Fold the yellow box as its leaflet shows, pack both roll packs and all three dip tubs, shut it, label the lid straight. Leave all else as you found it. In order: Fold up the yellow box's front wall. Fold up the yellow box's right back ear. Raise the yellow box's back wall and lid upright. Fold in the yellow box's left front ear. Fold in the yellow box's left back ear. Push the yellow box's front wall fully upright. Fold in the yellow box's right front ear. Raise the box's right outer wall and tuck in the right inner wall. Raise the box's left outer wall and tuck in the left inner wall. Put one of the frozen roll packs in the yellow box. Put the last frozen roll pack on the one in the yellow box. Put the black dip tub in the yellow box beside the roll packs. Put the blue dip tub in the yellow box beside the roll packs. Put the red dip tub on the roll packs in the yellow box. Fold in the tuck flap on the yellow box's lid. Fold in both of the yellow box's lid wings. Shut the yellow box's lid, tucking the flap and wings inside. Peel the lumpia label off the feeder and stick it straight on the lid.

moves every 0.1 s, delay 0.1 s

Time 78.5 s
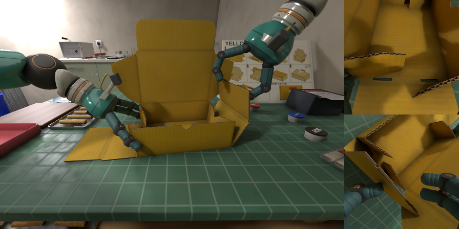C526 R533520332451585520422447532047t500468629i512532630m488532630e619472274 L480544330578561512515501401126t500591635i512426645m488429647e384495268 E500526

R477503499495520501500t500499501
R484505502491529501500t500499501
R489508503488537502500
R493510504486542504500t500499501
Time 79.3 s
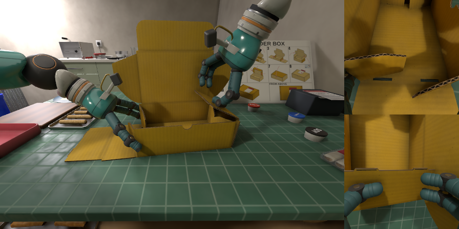C526 R524526333465589529496468595048t500467630i512532630m488532630e611478280 L480544330578561512515501401126t500591635i512425645m488428647e384495268 E500526

R509513501479540518500e508513490 Lt500502500i500499501m500498500
R508513499479539517500t500500501e508514489 Lt500502499i500498500m500497499
R507513497478539517500e508513488 Lt500502498i500498499m500497498
R507513496478537517500 Lt500500498i500492494m500489493
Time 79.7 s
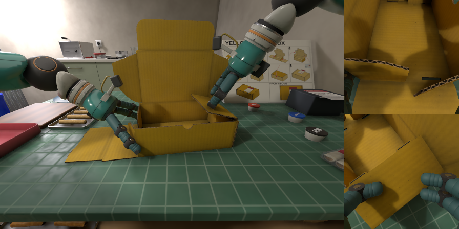C526 R528530332458588523556505583047t500468631i512532630m488532630e614483276 L480545330578562512515501401126t500596633i512420644m488425646e385495267 E500526

R505514496480534516500t500501500i500498500m500498500 Lt500495502m500490494
R504514497483531513500t500505498i500495499m500495499 Lt500491505i500494495m500492495
R503516495486527510500t500506498i500496500m500494499 Lt500496502i500502501m500502501
R501519494489524507500t500506497i500498502m500494499 Lt500493505i500514507m500510505
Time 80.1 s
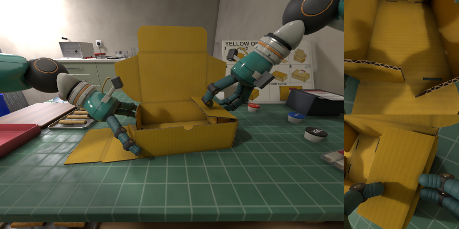C526 R529534331450584523583538541042t500470630i512527627m488529630e617489271 L480546329578562512515500401126t500594633i512411637m488416641e385496268 E500526

R499514497493520503500i500497501 Lt500485509i500524511m500519508
R498511498496515499500t500502500i500498501m500497500 Lt500474512i500531511m500526508
R497511498500508493500t500501501 Lt500476511i500523508m500520505
R497511499502503488500t500500501 Lt500475512i500516507m500519506
